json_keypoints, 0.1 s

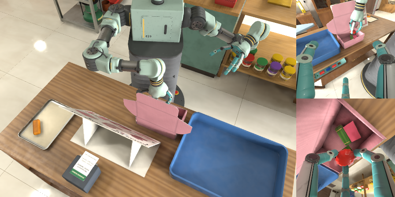R 495 42 116, 13 17 -98, -95 31 -8, 46, tips 0 -30 146, 27 15 146, -27 16 146. L 331 346 246, 58 -67 -46, -57 -74 37, 142, tips 0 82 147, 71 -41 147, -71 -41 147. Base. Camera 1125 11 1060, -57 -3 -82, -6 100 0
{"right": {"points": [478.7, 22.3, 233.1, 526.0, 32.0, 118.4, 463.3, 52.2, 113.3], "thumb": [0.0, -30.5, 146.0], "index": [27.3, 15.3, 145.5], "middle": [-27.1, 15.7, 145.9]}, "left": {"points": [262.3, 426.6, 302.0, 285.4, 286.0, 276.0, 377.3, 405.6, 216.6], "thumb": [0.0, 82.0, 146.6], "index": [71.1, -41.0, 146.5], "middle": [-71.1, -41.0, 146.5]}, "base": [0.0, 0.0, 0.000]}

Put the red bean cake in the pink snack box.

{"right": {"points": [496.9, 49.0, 210.4, 528.3, 55.1, 91.9, 479.7, 72.4, 91.1], "thumb": [0.0, -28.1, 145.3], "index": [23.8, 13.2, 144.4], "middle": [-23.7, 14.3, 145.0]}, "left": {"points": [262.2, 426.4, 302.2, 285.2, 285.8, 276.0, 377.2, 405.4, 216.7]}, "base": [0.0, -0.1, 0.000]}
